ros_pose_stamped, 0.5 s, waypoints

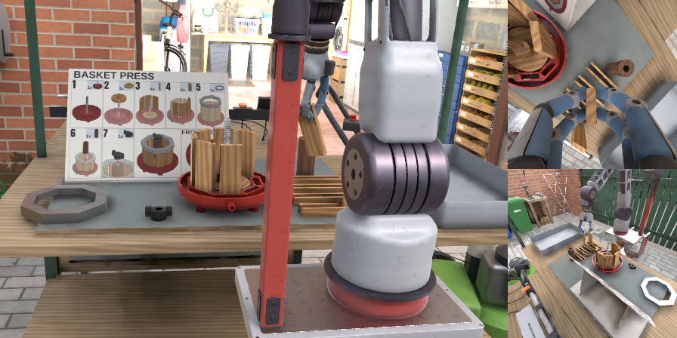R 773 6 227, 23 -1 -97, 70 -70 17, 7, tips 18 -13 145, 18 10 145, -18 10 145, -18 -13 145. Base. Camera -410 334 472, 94 -16 -31, -16 -99 5
pose: {position: {x: 0.7733, y: 0.0061, z: 0.2275}, orientation: {x: 0.916, y: 0.385, z: 0.104, w: 0.051}}
gripper: {position: 0.0070}
thumb: {thumb_x: 0.0184, thumb_y: -0.0128, thumb_z: 0.1449}
index: {index_x: 0.0184, index_y: 0.0102, index_z: 0.1452}
middle: {middle_x: -0.0184, middle_y: 0.0103, middle_z: 0.1453}
ring: {ring_x: -0.0184, ring_y: -0.0127, ring_z: 0.1452}
base: {forward: 0.0000, left: 0.0000, turn_left: 0.000}

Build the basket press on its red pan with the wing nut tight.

pose: {position: {x: 0.7249, y: 0.0920, z: 0.2186}, orientation: {x: 0.965, y: 0.103, z: 0.239, w: 0.043}}
gripper: {position: 0.0000}
thumb: {thumb_x: 0.0184, thumb_y: 0.0180, thumb_z: 0.1259}
index: {index_x: 0.0184, index_y: -0.0318, index_z: 0.1133}
middle: {middle_x: -0.0184, middle_y: -0.0326, middle_z: 0.1125}
ring: {ring_x: -0.0184, ring_y: 0.0304, ring_z: 0.1144}
base: {forward: 0.0000, left: 0.0002, turn_left: 0.000}
